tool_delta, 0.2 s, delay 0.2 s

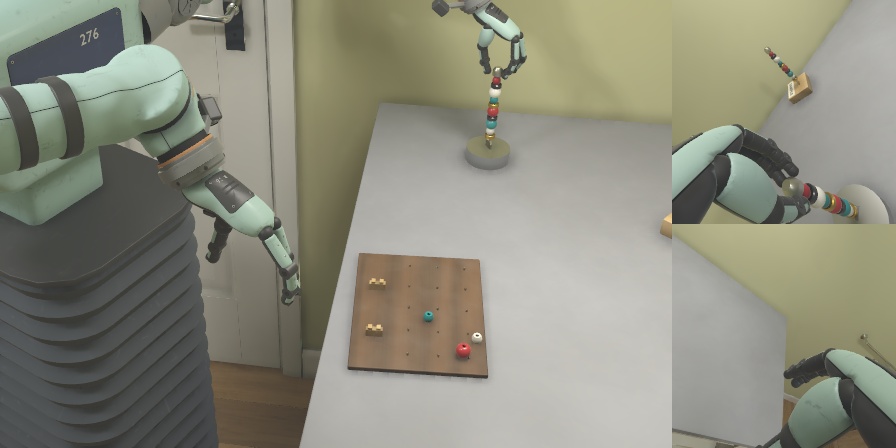R -82 566 682, 0 100 0, 84 0 -55, 81, tips 13 -10 103, 18 89 104, 3 90 105. L 283 692 1384, -1 100 1, -94 -1 35, 19, tips 13 -23 105, 20 -54 105, 5 -55 105. Base. Camera 875, 0 60 80, 100 0 0

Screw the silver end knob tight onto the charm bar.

R500501501 L500498500501501400503t500501500i500498500m501499501 B500500500
